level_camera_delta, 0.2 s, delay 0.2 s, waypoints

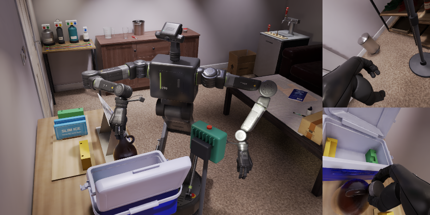R -197 791 1127, 0 100 0, -21 0 -98, 30, tips 16 25 124, 24 69 126, 6 70 126, -10 43 56, -22 42 51. L 464 1104 1183, 0 100 0, -4 0 100, 40, tips 15 -19 125, 24 -74 125, 7 -75 125, -10 -40 66, -22 -39 59. Base. Camera 1817, 0 49 87, 100 0 0

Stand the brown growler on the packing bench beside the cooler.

R500498500500500500484t502531489i498484495m500484493r500499500l500499501 L500499501500499500499i500499500m500500500r500500500l500500500 B501501500
